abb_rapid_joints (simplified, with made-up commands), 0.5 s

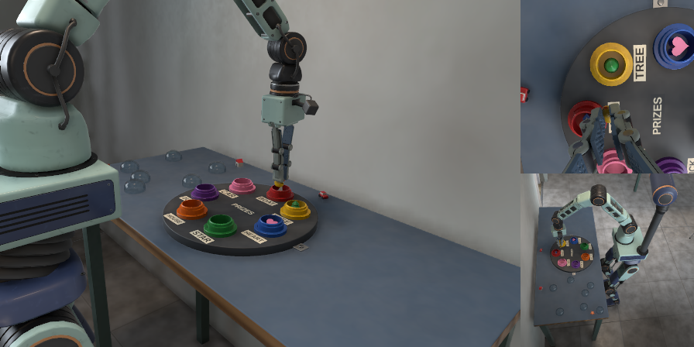R joints -8 36 -19 105 17 41 58, 514 -55 101, 1 0 -100, -98 -21 -1, 10. Torso joints 416. Base. Camera -154 -673 412, 66 68 -33, 73 -69 4
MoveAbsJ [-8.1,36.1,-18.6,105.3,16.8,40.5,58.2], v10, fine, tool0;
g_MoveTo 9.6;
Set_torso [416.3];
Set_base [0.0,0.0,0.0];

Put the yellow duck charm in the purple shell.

MoveAbsJ [-24.1,28.1,-20.6,120.4,17.7,34.1,76.5], v300, fine, tool0;
g_MoveTo 7.0;
Set_base [0.0,0.1,0.0];
